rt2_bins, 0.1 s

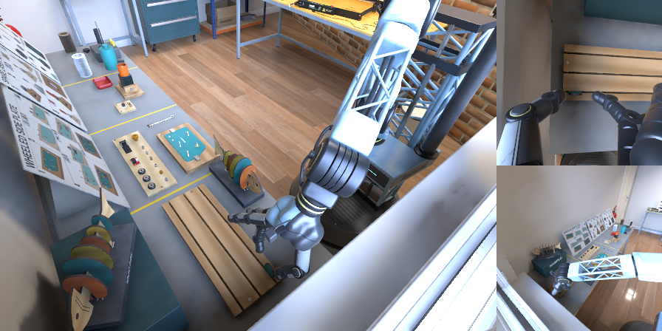R 777 305 847, 37 -5 -93, 9 -99 9, 47, tips 0 -36 176, 30 125 156, 0 34 178, -30 124 158. Camera 985 522 1439, -38 -60 -71, -86 52 2

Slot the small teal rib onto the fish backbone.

0 128 130 121 128 128 128 176 128 128 128 128 128 128 128 128 128 128 128 128
